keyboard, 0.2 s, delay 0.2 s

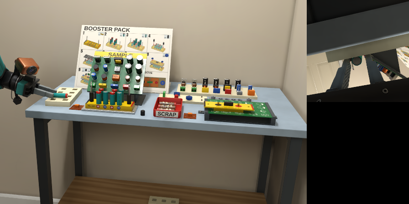R -385 427 1346, 96 27 -5, 5 0 100, 31. Camera 1312, 1 32 95, 100 -3 0

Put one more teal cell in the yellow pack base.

> r4 x31
